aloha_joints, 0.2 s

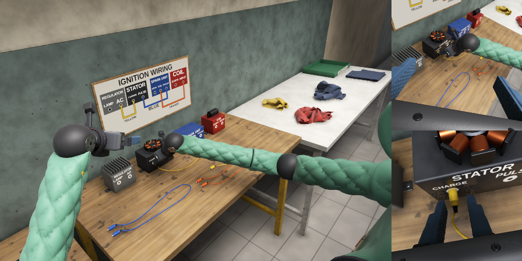R joints 62 14 -57 71 -149 67 36, 1062 13 76, 65 12 -75, 19 -98 0, 29. L joints 51 51 -19 118 -98 71 -1, 758 269 436, 60 -66 -46, -75 -66 -3, 110. Torso joints 675. Camera 35 482 830, 73 -50 -47, -59 -80 -6
[0.886, 0.889, -0.329, 2.062, -1.707, 1.240, -0.024, 1.00, 1.076, 0.237, -0.988, 1.231, -2.605, 1.177, 0.630, 0.26, 0.675]

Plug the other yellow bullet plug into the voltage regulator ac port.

[0.887, 0.889, -0.329, 2.062, -1.708, 1.240, -0.024, 1.00, 1.065, 0.308, -0.976, 1.331, -2.522, 1.181, 0.540, 0.26, 0.675]
